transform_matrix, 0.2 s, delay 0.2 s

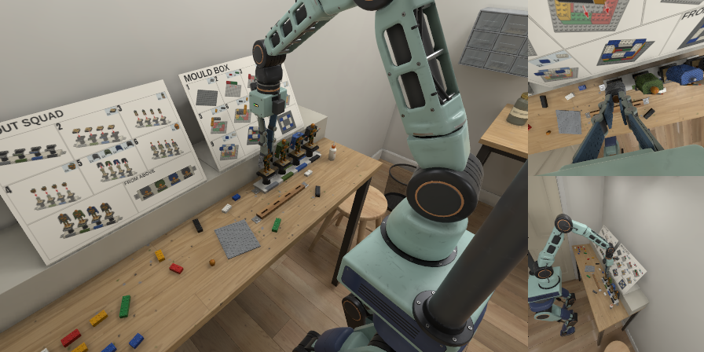R 516 5 157, 0 0 -100, 9 -100 0, 14. Base. Camera -67 512 635, 60 -51 -61, -64 -77 1
matrix: 0.996 0.092 0.003 0.516 0.092 -0.996 0.003 0.005 0.003 -0.002 -1.000 0.157; gripper: 0.014
base: 0.000 0.000 0.000

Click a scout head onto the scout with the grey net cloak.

matrix: 0.996 0.093 -0.001 0.515 0.093 -0.996 0.002 0.005 -0.001 -0.002 -1.000 0.161; gripper: 0.007
